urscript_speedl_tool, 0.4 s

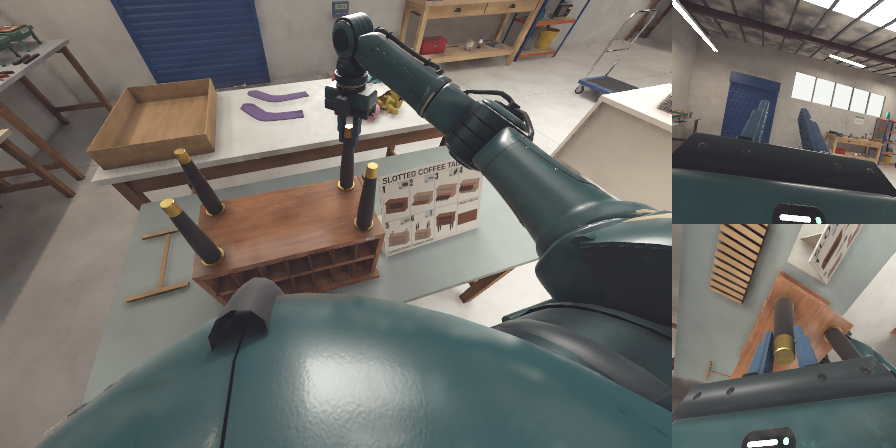R 33 328 536, 1 100 0, 85 -1 -53, 27. L -392 -35 320, -17 -45 87, 98 0 20, 42. Base. Head -17 52. Camera 747, 0 79 61, 100 0 0

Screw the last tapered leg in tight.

speedl(in_tool([-0.001, -0.001, 0.003, 0.01, 0.01, 2.05]), a=5) # right
rq_move(254) # right
speedl(in_tool([0.000, 0.000, 0.000, 0.00, 0.00, 0.00]), a=5) # left
rq_move(158) # left
set_base([0.000, 0.000, 0.000])
set_head([0.00, 0.00])
